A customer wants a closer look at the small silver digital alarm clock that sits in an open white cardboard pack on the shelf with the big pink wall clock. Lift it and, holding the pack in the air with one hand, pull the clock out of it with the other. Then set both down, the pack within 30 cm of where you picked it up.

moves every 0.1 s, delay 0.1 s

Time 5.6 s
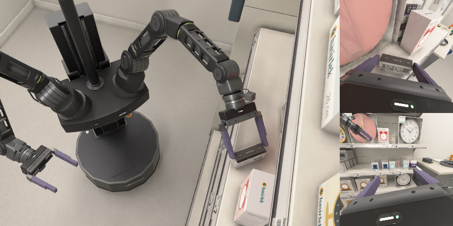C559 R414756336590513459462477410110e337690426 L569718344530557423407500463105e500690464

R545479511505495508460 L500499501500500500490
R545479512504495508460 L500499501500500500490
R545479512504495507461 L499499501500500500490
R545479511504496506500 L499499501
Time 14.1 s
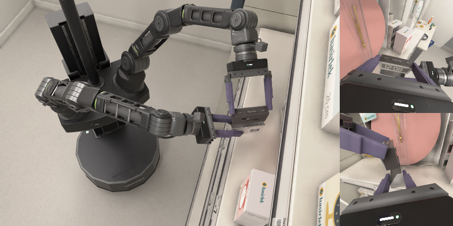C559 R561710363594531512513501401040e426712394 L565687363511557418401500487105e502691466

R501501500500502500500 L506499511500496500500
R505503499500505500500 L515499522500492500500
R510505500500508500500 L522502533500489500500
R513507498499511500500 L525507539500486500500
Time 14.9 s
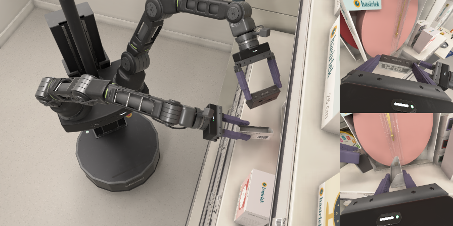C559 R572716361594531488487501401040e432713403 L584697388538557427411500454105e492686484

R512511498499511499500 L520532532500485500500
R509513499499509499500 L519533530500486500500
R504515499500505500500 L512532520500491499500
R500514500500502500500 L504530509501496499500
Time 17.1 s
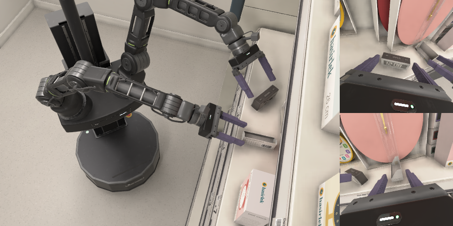C559 R564721363592530476475500403062e419697411 L587713408553556436423500436110e479684497

R467489508 L478477525
R480494505 L483482520
R492498502 L490489512
L496495505
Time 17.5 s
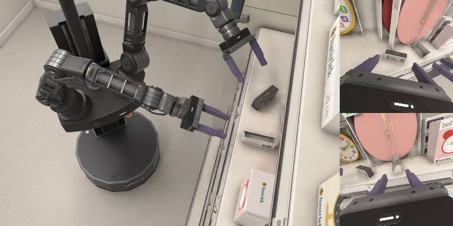C559 R552718366592531476475500403062e410691412 L579705417553556436423500436110e472685502

hold
L498499500
hold
hold
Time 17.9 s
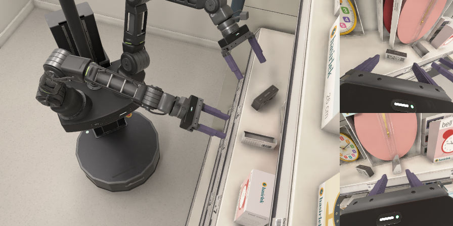C559 R552718366592531476475500403062e410691412 L579704418553557437423500436110e471685502

hold
R498499500
hold
hold
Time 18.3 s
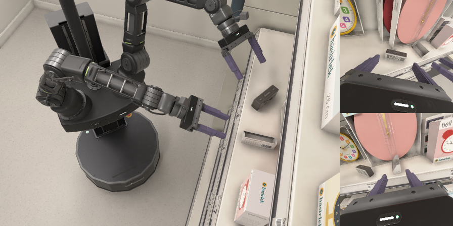C559 R552718366592531476475500403062e410691412 L579704418553557437423500436110e471685502

hold
hold
hold
hold
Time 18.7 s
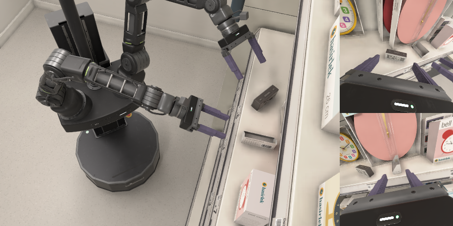C559 R552718366592531476475500403062e410691412 L579704418553557437423500436110e471685502

done
